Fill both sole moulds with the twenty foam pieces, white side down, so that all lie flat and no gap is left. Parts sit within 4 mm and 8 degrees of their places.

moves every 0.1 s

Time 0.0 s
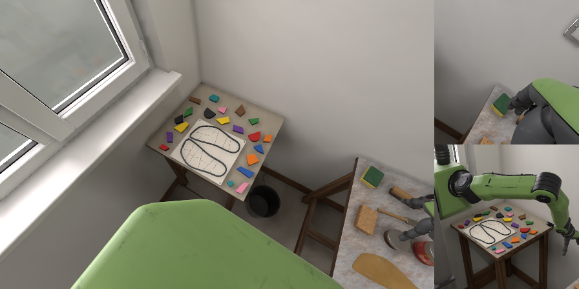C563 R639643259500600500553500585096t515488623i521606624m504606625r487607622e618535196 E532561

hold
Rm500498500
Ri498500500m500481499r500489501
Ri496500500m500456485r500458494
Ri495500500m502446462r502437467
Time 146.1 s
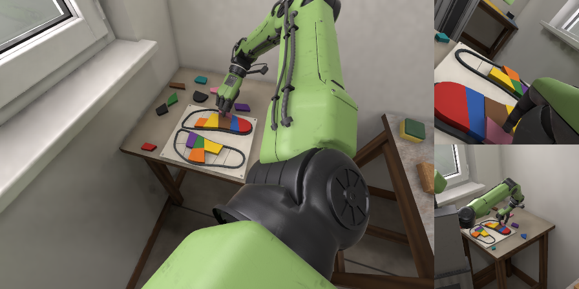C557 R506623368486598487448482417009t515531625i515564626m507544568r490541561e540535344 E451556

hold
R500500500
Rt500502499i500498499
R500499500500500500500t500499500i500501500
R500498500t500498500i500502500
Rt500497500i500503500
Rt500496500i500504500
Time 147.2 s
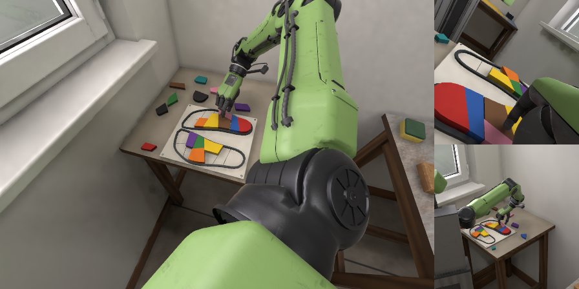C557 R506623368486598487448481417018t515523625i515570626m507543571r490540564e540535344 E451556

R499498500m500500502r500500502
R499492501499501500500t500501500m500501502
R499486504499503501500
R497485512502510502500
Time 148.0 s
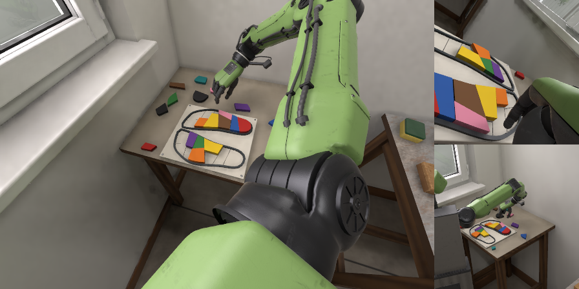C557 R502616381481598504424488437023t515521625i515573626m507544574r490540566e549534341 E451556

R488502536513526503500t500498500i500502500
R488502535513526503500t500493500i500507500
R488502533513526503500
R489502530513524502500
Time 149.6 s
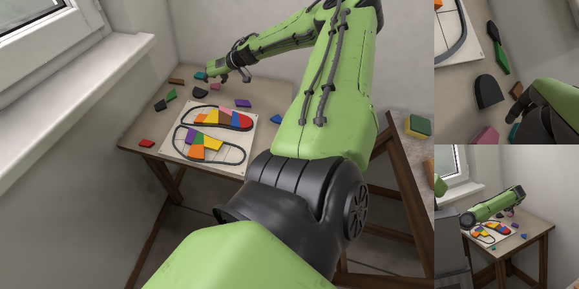C557 R495617408493587548400493499035t515513625i515581626m507544574r490540566e557534338 E451556

hold
hold
hold
hold
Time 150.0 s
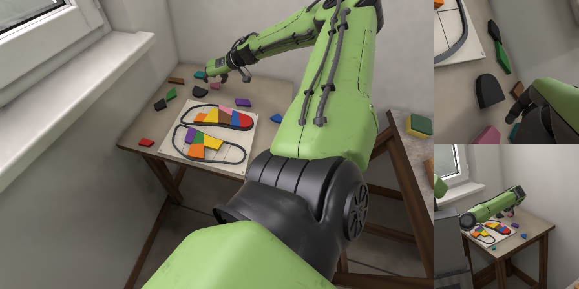C557 R495616408493587549400493498035t515513625i515581626m507544574r490540566e557535338 E451556

R499510499503504496500
R499518497505507493500t500506500i500496500
R499513498503505495500t500507500i500495500
R500504499501502498500t500507500i500495500
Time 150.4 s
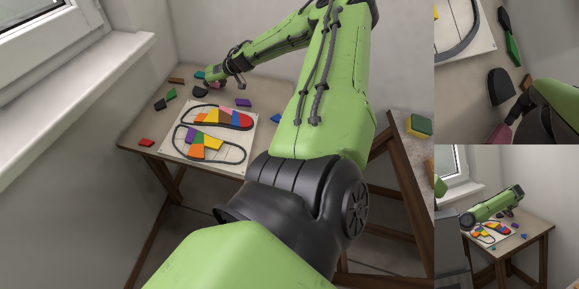C557 R495621407503585553400500505027t515518625i515577626m507544574r490540566e555534339 E451556

R500500500t500505500i500494500
Rt500505500i500494500
Rt500501499i500498499
Rt500503499i500497499m500500499r500500499
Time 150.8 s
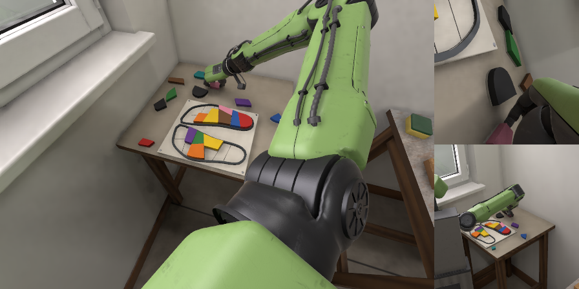C557 R495621407503585553400500505024t515520625i515574625m507544574r490540566e554534339 E451556

Rm500500498r500500498
Rt500504500i500496500m500500497
Rr500500498
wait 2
R500495499e500495500
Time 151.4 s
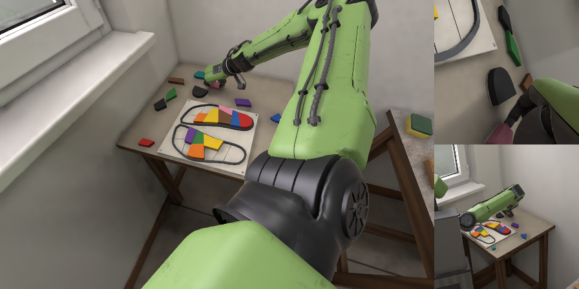C557 R495621407503585553400500505023t515521625i515573626m507544571r490540563e554534339 E451556

R500487499e500487500
R500479499e500481500
R500475499e501478500
R500472500e501478500
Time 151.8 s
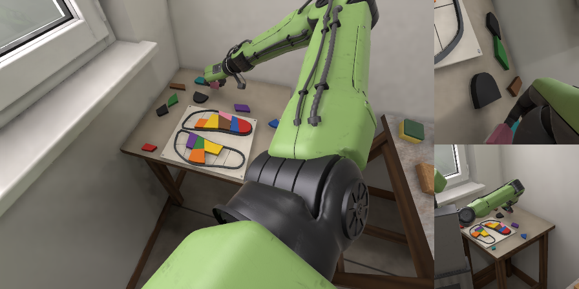C557 R494621408502585553400499505023t515521625i515573626m507544571r490540563e554535339 E451556

R501474499e501478500
R501477499e500479500
R501482498e499479501
R501490498e499487501
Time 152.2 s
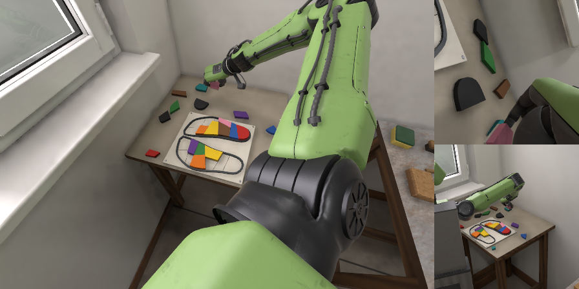C557 R495621407503585553400500505022t515521625i515573626m507544571r490540563e554535339 E451555

hold
hold
hold
hold
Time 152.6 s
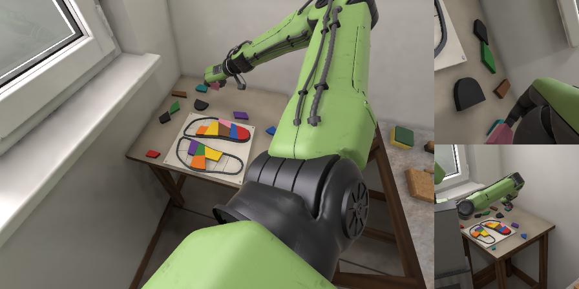C557 R495622407503585553400500505022t515521625i515573626m507544571r490540563e554534339 E451556

hold
B500500492
B500500477
R501500500 B500500459
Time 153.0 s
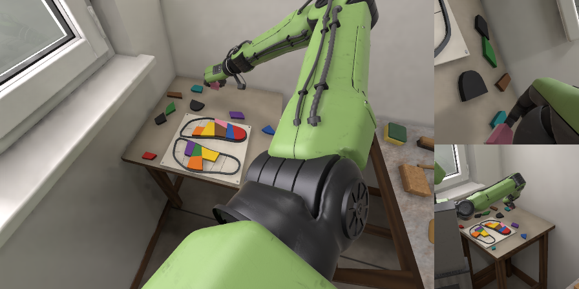C557 R495622407503585553400500505022t515521625i515573626m507544571r490540563e553534340 E451556

R502500500 B500500449
R502500500 B500500449
B500500459
B500500477
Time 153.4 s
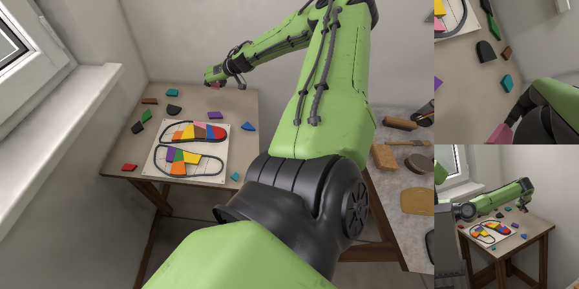C557 R495622407503585553400500505022t515521625i515573626m507544571r490540563e554534339 E451555

hold
R497500500
hold
hold
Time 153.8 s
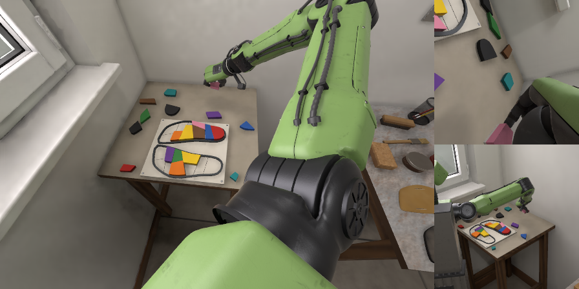C557 R495621407503585553400500505022t515521625i515573626m507544571r490540563e554534339 E451556

hold
R499500497500499500500
R492503484499491500500
R484506468498482500500
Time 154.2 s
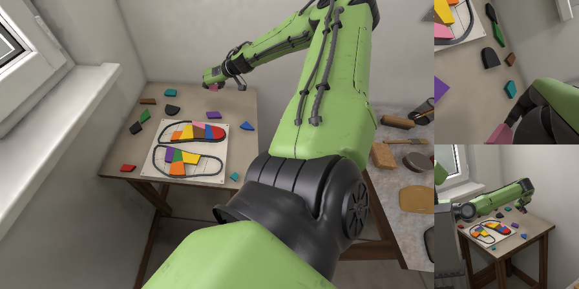C557 R492622403498585552400500496022t515521625i515573626m507544571r490540563e555534339 E451556

R480508456498477501500
R479508450498475502500
R480507448498473501500
R482507447498473501500
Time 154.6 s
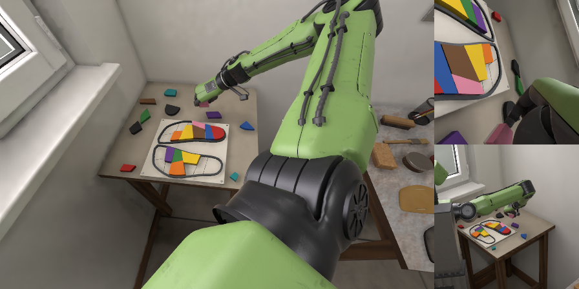C557 R482626380477587545409498458022t515521625i515573626m507544571r490540563e558536338 E451556

R483505445498473501500
R485503445498473500500
R487502445499474500500
R489502445500474501500
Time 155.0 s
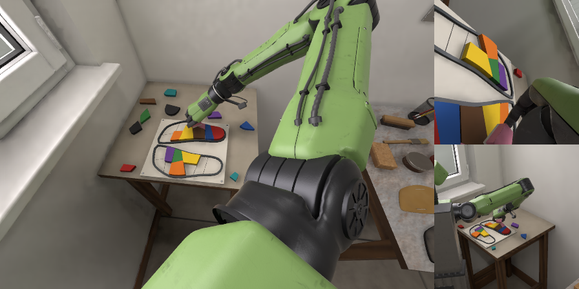C557 R475627356461587531433497426022t515521625i515573626m507544571r490540563e555534339 E451556

R492502444500474500500
R495501443500474499500
R496499443501474500500
R499498444501475500500
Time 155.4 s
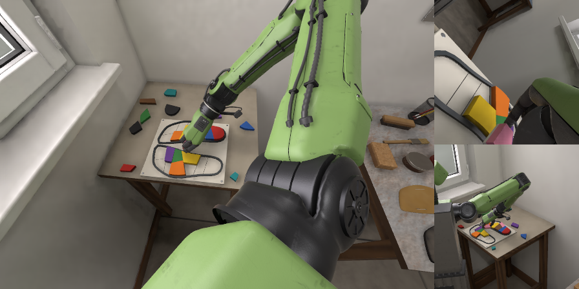C557 R473628330452586515467498406022t515521625i515573626m507544571r490540563e547529341 E451556

R504502447502476500500
R509507452503476500500
R509511467504482500500
R507512483505491500500
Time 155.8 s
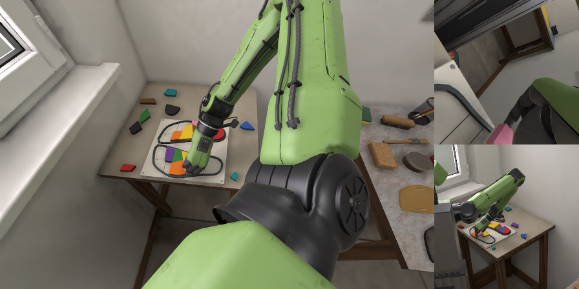C557 R476631312449586505496504400022t515521625i515573626m507544571r490540563e536526343 E451556

R505510493505497500500
R502506498504500501500
R500503500
R500501500501500500500
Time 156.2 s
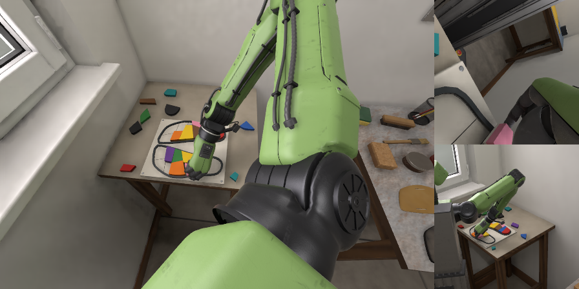C557 R476634311448585509497509400022t515521625i515573626m507544571r490540563e535527343 E451556

hold
hold
hold
R500501500
R500503500
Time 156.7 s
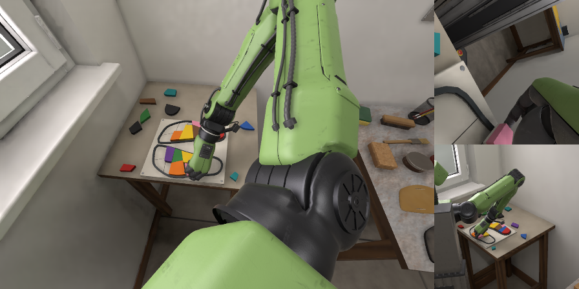C557 R476634311448585509497509400022t515521625i515573626m507544571r490540563e535527343 E451555

Rt499503499m500500499
hold
hold
R500500500
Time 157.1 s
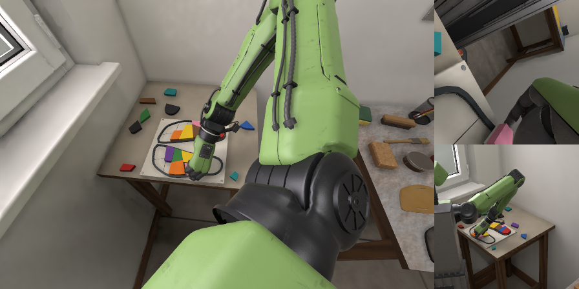C557 R476634311448585510497509400022t514521624i515573626m507544570r490540563e535527343 E451556

hold
hold
R498499502500501501500
R496497505501502502500
R496496505
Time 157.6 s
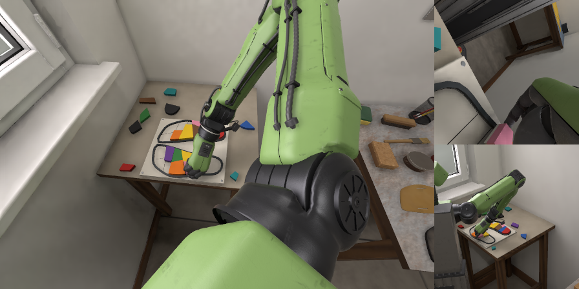C557 R475633313447584511495510401022t514521624i515573626m507544570r490540563e536527343 E451556

hold
hold
hold
R501502500
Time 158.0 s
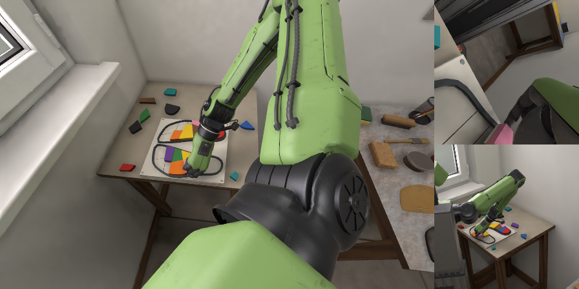C557 R475632313447584511495510401022t514521624i515573626m507544570r490540563e536527343 E451556

R501504500e501504500
R500504500e500505500
R499502500
hold
hold
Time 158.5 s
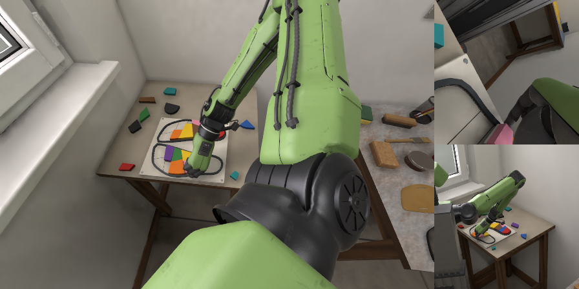C557 R475633313447584511495510401022t514521624i515573626m507544570r490540563e536527343 E451556

Rt501503500
hold
hold
R498500501501500501500
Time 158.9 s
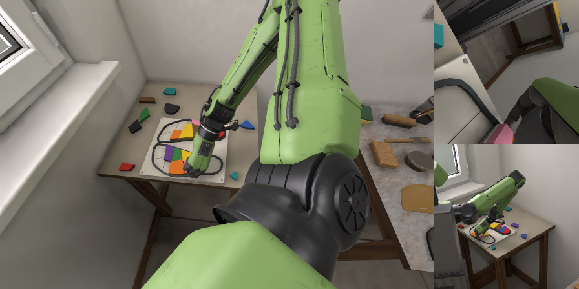C557 R475633313447584511495510401022t515521625i515573626m507544570r490540563e536527343 E451555

R498499502502500501500
hold
hold
hold
R500501500
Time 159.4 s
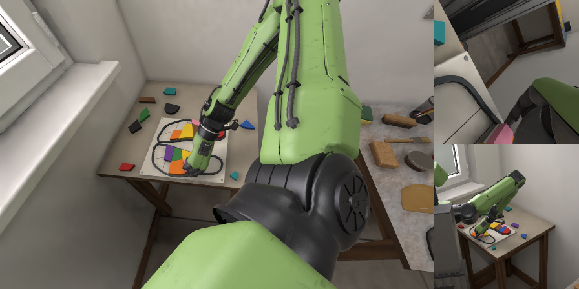C557 R475632314446583513495512401022t515521625i515573626m507544570r490540563e536527343 E451556

R500503500e500503500
R499504500e499504500
R499503500
hold
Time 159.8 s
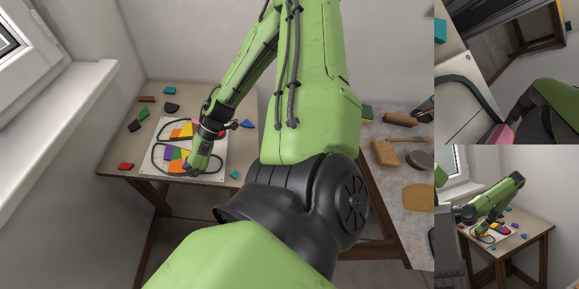C557 R474632314446583513495512401023t513521624i515573626m507544570r490540563e536527343 E451556

hold
R500500500500500500500
Rt503503499
hold
hold
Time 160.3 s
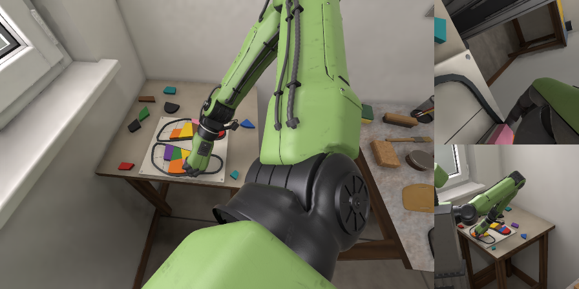C557 R474632314446583513495513401023t513520624i515573626m507544570r490540563e536526343 E451556

R500500500
hold
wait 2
Rt502503500i500498499
Rt501501500i500499500
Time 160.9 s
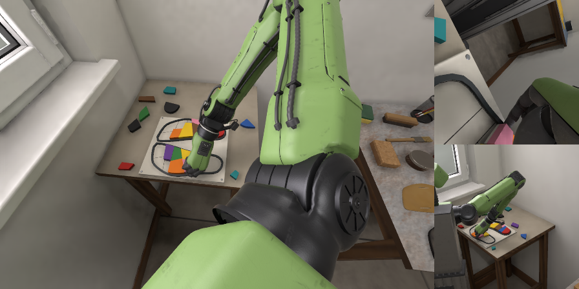C557 R474632314446583513495513401023t514520624i515573625m507544570r490540563e536526343 E451556

Rt500499500i500501500
Rt500498500i500502500
Rt500496500i500503500
Rt500495500i500504500
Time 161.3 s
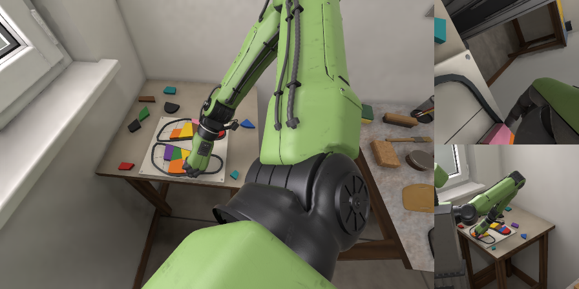C557 R474632314446583513495512401027t513518624i515576625m507544570r490540563e536526343 E451556

Rt500495500
Ri500502500
Rt501500500i500502500m500500501r500500501
Ri500501500m500500503r500500502
Rr500500502
Rt501500501
Rt502500501
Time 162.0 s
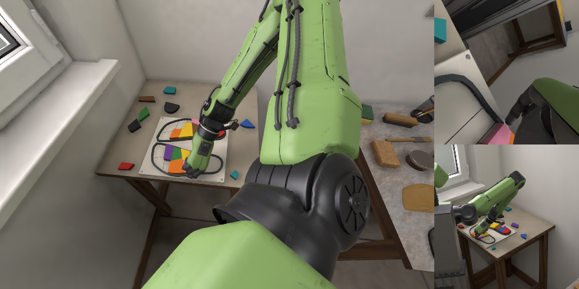C557 R474632314446583513495512401032t513515624i515579625m507544573r490540565e536526343 E451556

hold
R500497501498499499500
R500494502495498498500t502504500i500496500m500500501r500500501
R499491502493498497500t500505500i500495500
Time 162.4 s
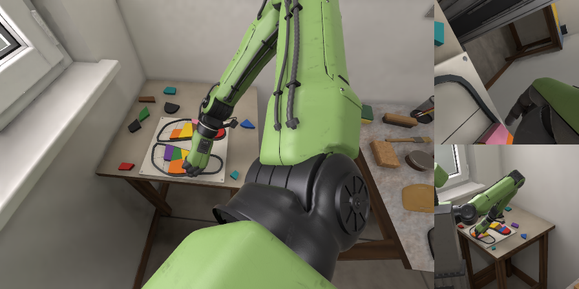C557 R475631314448585508497508400029t515517625i515577626m507544573r490540566e535525343 E451555

R499488501492497497500t500501500i500498500
R500491500t500504499i501497499m500500499r500500499
R500497500t500502500i500498500m500500501r500500501
R500500500499500500500t500503500i500497500m500499500r500500499
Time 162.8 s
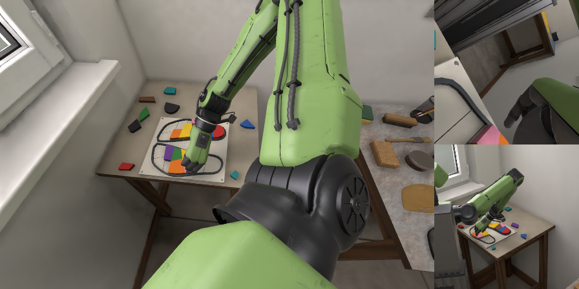C557 R474628314449586502500502400023t515520624i515573625m507544574r490540566e534523342 E451555

Rm500500498r500500498
Rt499500500i499500500m499500500r500500501
Ri500501500r500500501
Rm500500502
B500500503
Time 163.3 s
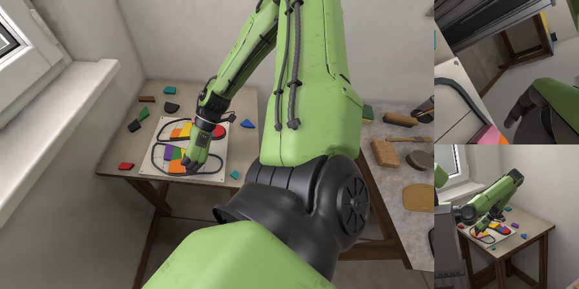C557 R474627314449586501500501400023t515521625i515573625m506544574r490540566e534523342 E451556

Rt501500500 B500500513
B500500528
B500500543
B500500555
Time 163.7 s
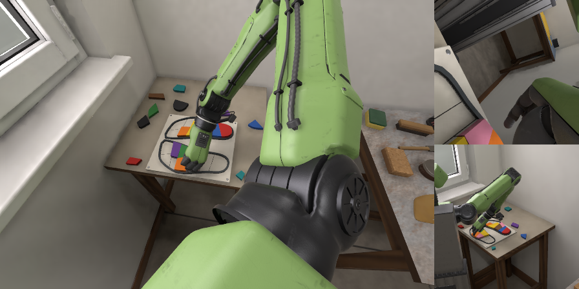C557 R474627314449586501500501400023t515520625i515573625m506544574r490540566e534523342 E451555

B500500563
B500500569
R500499499 B500500572
B500500571
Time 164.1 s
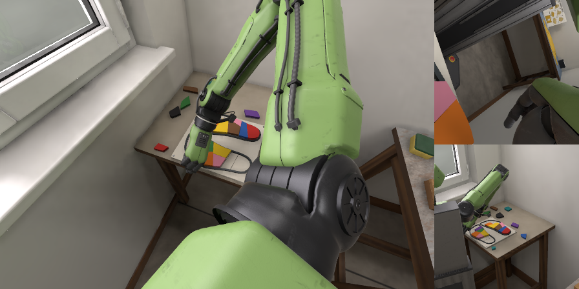C557 R474627314449586501500501400023t515520625i515573625m506544574r490540566e531523343 E451556

B500500568
R500500500 B500500562
B500500552
B500500540
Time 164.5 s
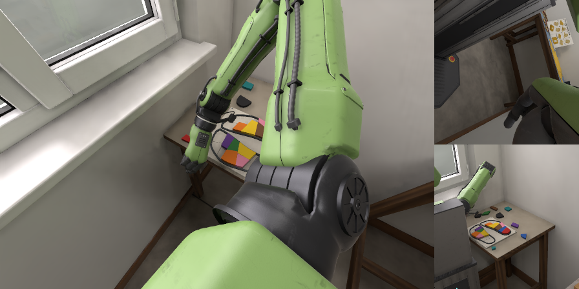C557 R474627314450586501500501400023t515520625i515573625m506544574r490540566e534523342 E451556

B500500526
B500500512
R501500500
hold
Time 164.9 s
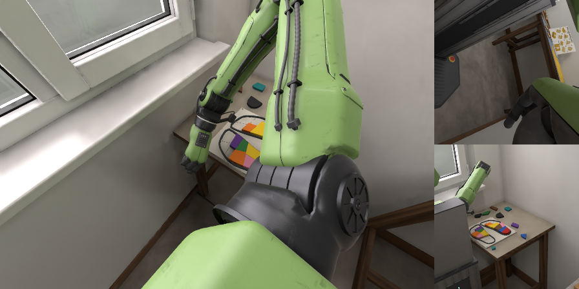C557 R474627314449586501500501400023t515520625i515573625m506544574r490540566e534523342 E451556

hold
hold
R498496514497509497500
R496493530494518494500
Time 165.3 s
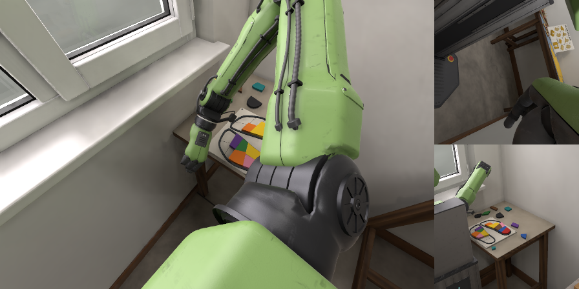C557 R474627316451587502494499400023t515520625i515573625m506544574r490540566e536523342 E451556

R498495541492524493500
R500498547492526492500
R502498549493527492500
R504499547494527492500
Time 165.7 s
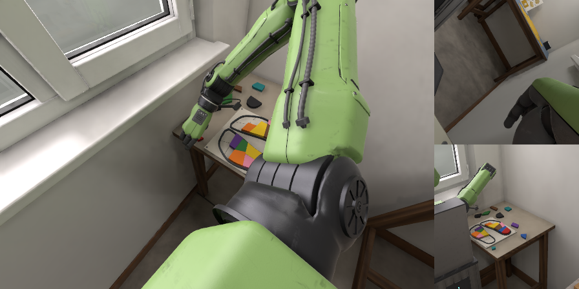C557 R475625336464593508457491410023t515520625i515573625m506544574r490540566e543526341 E451556

R505506536496524492500
R505512522498518492500
R503509510499510495500
R501503503
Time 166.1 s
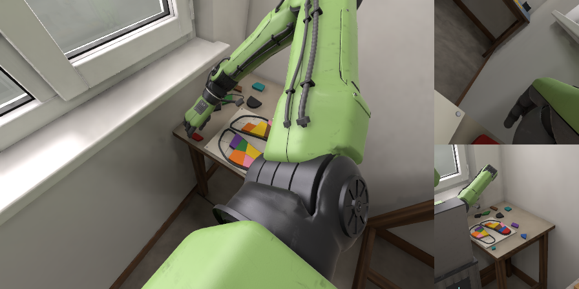C557 R477628347477597512433493426023t515520625i515573625m506544574r490540566e544528341 E451556

hold
hold
hold
hold
R499503500e499503500
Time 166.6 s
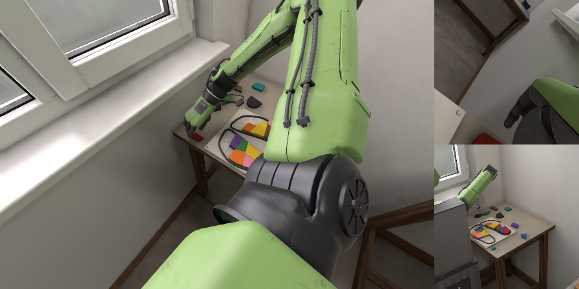C557 R477629348477596512433493426023t515520625i515573625m506544574r490540566e544528341 E451556

R500508500e499507500
R500509500e500509500
R500506500
hold
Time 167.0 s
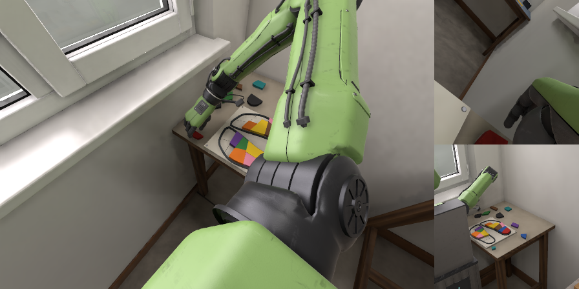C557 R477629348477596512433493426023t515520625i515573625m506544574r490540566e544528341 E451556

hold
hold
R499500500500500500500
R499501500
R499507500504501499500
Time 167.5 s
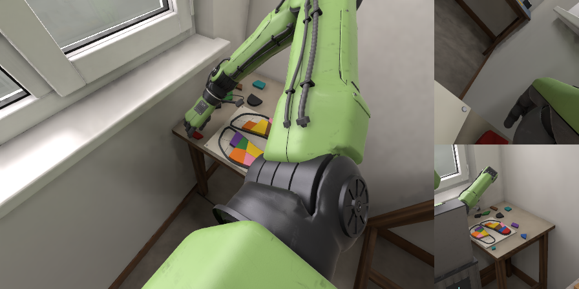C557 R477629348477596513433494426023t515520625i515573625m506544574r490540566e544528341 E451556

R499513500508503499500
R499510499507503499500
R500504499503501500500
hold
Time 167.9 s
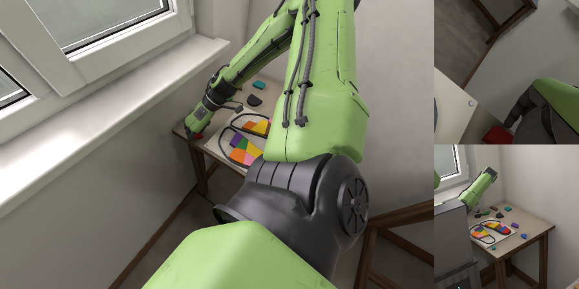C557 R477633348478595521431500428023t515520625i515573625m506544574r490540566e544529342 E451556

Rt500504500i500497500
Rt500505500i500495500
Rt500505500
Rt500505500i500495500
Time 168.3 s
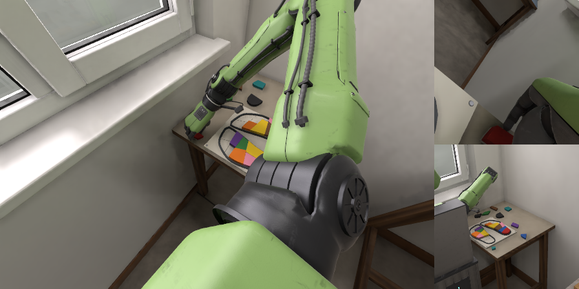C557 R477633348478595521431500428016t516526625i515569625m506544574r490540566e544529342 E451556

Rt500505500i500495500
Rt500505500i500495500
Rt500502500i500497500
Rt500502499i500497499m500500499r500500499
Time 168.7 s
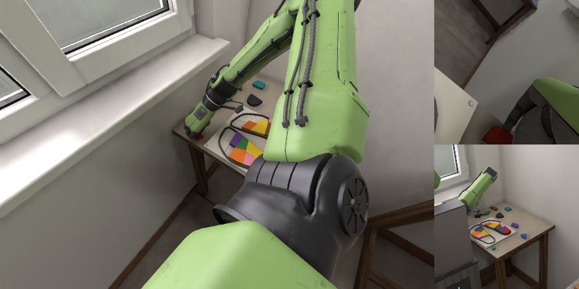C557 R477633348478595521431500428011t516528625i515566626m506544574r490540566e544529342 E451556

Rm500500498r500500498
Rt500505499i500496499m500500497r500500498
Rm500500497r500500498
hold
